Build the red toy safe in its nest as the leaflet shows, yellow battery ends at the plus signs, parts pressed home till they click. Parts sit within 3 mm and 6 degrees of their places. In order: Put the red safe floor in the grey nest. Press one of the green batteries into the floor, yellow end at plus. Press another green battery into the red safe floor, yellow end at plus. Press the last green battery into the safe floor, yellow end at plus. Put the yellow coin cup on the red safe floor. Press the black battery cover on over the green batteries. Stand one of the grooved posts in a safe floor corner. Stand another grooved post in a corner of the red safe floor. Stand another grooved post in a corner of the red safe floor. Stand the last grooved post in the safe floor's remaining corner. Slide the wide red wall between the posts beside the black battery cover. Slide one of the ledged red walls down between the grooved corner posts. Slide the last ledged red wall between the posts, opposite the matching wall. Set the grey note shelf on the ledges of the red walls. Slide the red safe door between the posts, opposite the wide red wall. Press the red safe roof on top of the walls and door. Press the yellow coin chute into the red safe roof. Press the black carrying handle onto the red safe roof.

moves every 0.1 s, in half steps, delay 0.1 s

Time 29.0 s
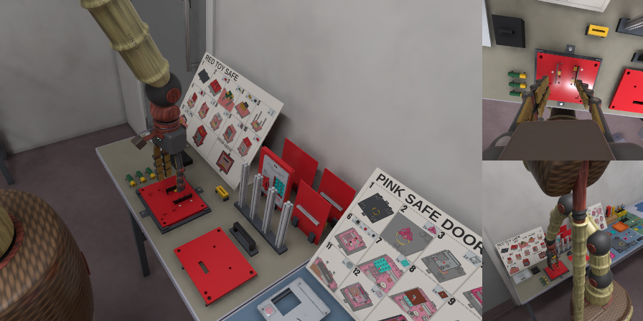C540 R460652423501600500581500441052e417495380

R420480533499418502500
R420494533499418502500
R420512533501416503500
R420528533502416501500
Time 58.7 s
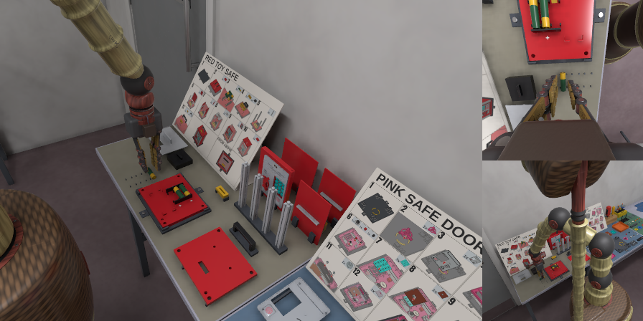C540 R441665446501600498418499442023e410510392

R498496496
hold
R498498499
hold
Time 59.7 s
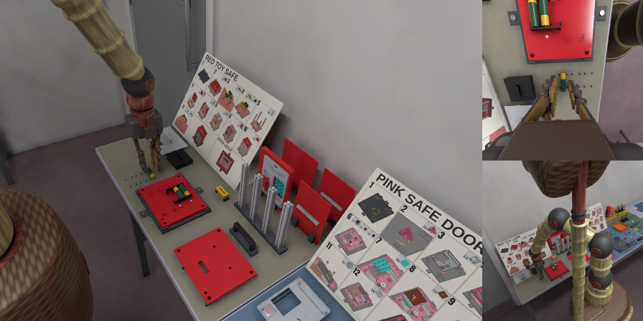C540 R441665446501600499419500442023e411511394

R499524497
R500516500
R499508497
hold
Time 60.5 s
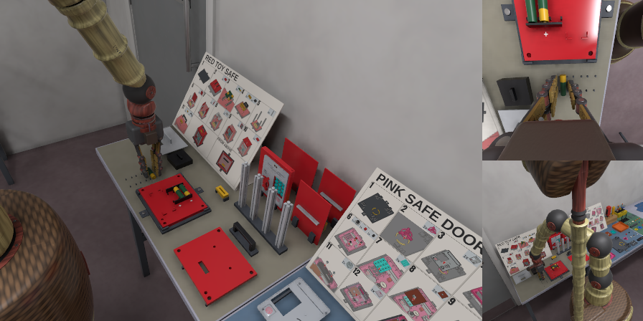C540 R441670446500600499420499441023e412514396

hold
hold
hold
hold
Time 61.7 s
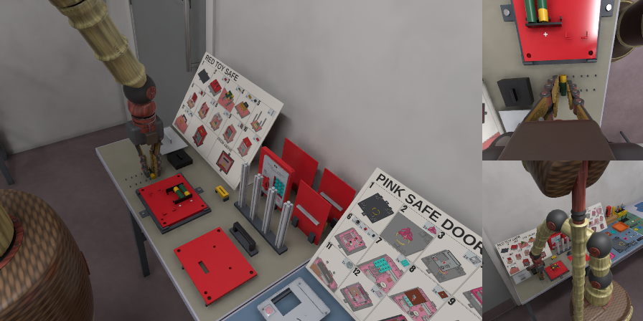C540 R441670446500600499419500442015e412514396

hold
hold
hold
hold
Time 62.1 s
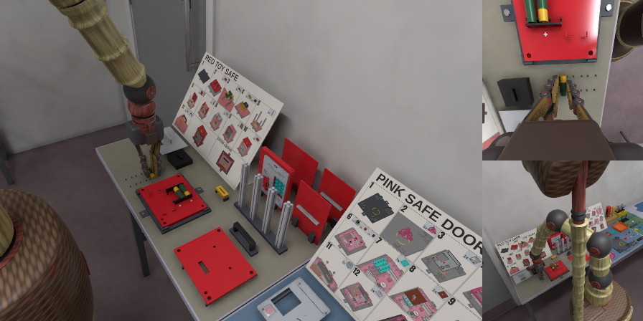C540 R441670446500600499419500442015e412514396

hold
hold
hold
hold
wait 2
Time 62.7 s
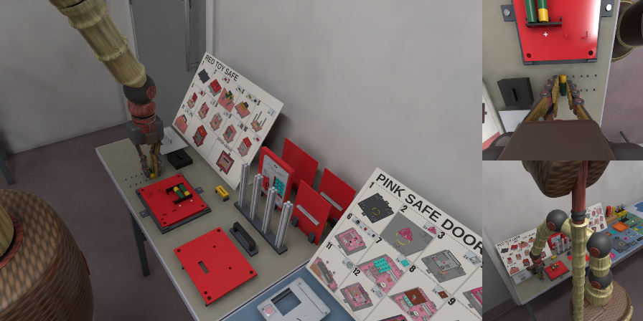C540 R441670446500600499419500442015e412514396

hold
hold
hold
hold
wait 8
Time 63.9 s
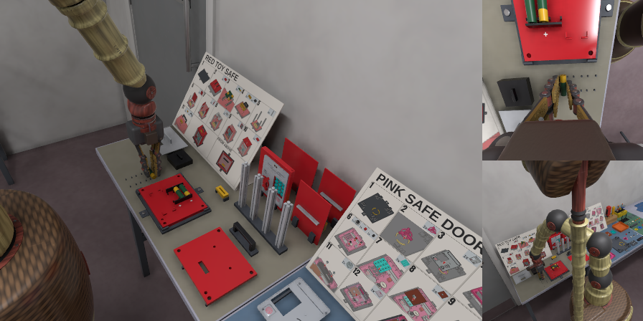C540 R441670446500600499419500442015e412514396

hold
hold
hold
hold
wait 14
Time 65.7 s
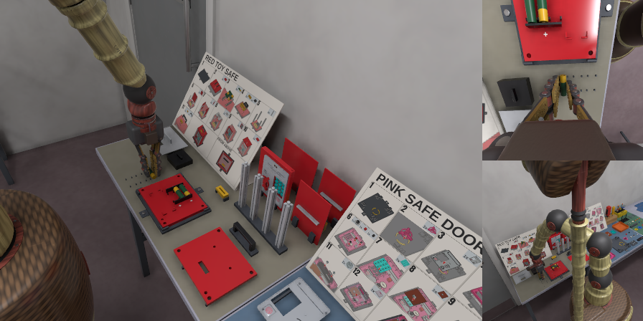C540 R441670446500600499419500442015e412514396

R501472491502498497500
R510448482506498492500
R527430456511496481500
R549436432514500476500
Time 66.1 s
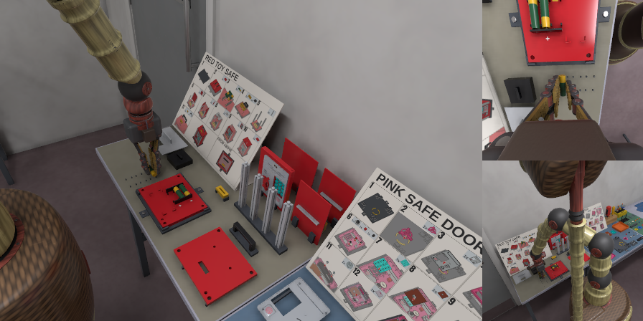C540 R443665444505600502419505441013e410511392

R557460416515500471500
R562474419516502470500
R555488422515502471500
R550494425513502473500
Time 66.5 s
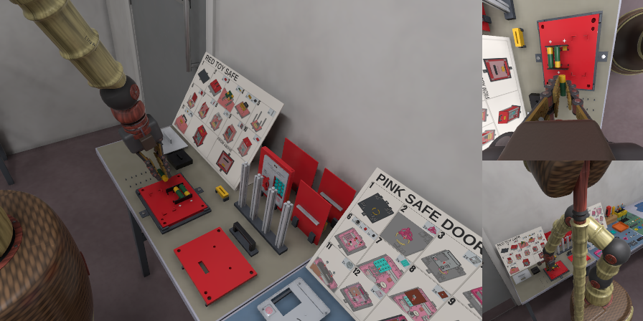C540 R456657426527595515423531444013e402505368

R539508442510500478500
R524522465507500486500
R512524486503502492500e488538485
hold
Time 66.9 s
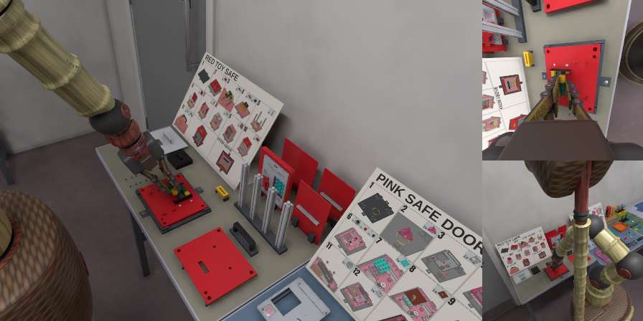C540 R462660417537591520427541446013e396512358

hold
hold
hold
hold
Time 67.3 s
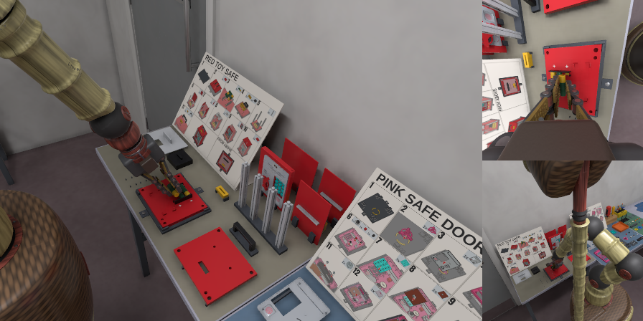C540 R462661418538590519427542446013e395514357

hold
R501496496
hold
hold
hold
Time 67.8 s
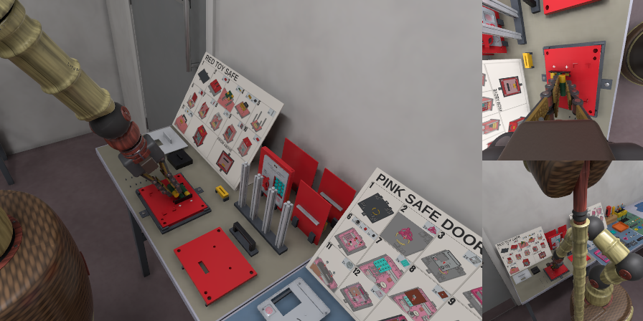C540 R462661417538590519427542446013e395514357

R501500496502498501500
R503504495502498504500
R502506497502498504500
R501504498
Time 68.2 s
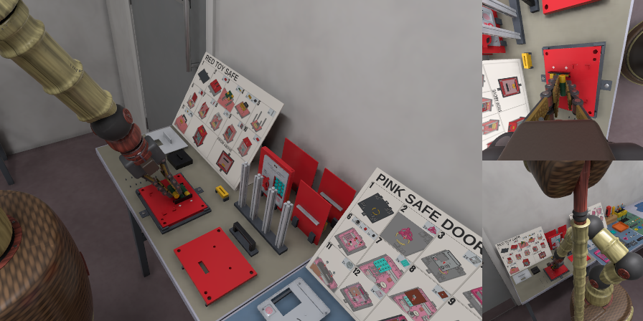C540 R462662417536591521427541446013e396514358

R497502498
R496500499
R497502501503500499500
R500506500505500503500
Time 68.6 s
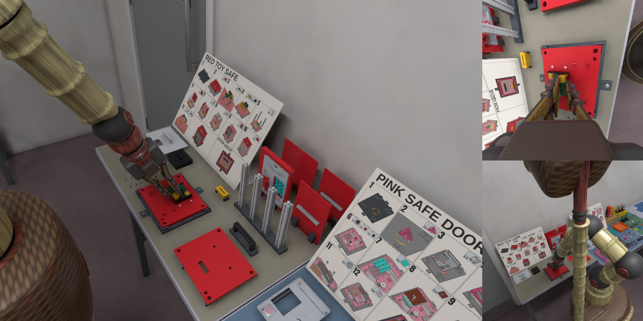C540 R462663417536591521427542446013e397515359

R501510496507500504500
R502510494507500504500
R501504496
hold
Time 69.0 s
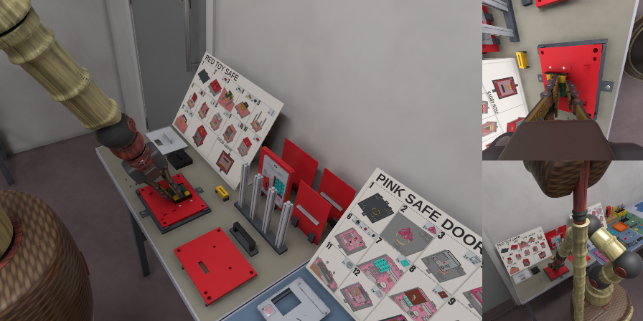C540 R462665417533591525426542447013e399515360

hold
R499498497500500500510
R499498497500500500505
hold
hold
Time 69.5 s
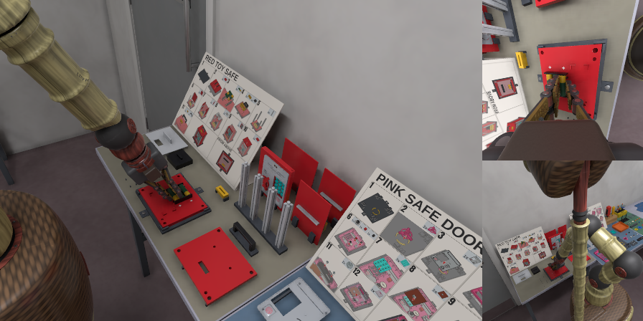C540 R462665417533591525426542447013e399515360

hold
hold
hold
hold
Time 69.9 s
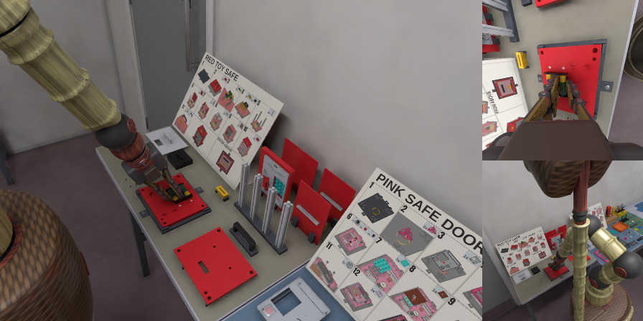C540 R462665417533591525426542447018e399515360

hold
Re500504500
hold
hold
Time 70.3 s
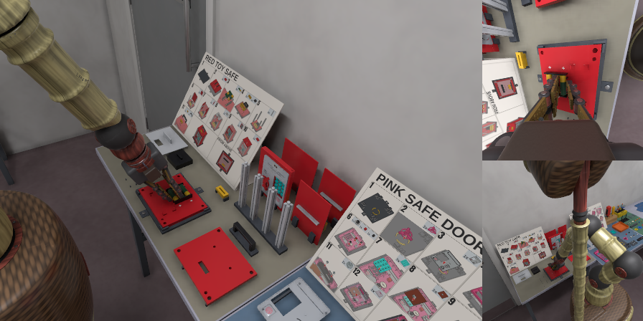C540 R462665417533591525426541447018e399515359

R501498498
hold
R501498498500500500540
R499486494500498500540
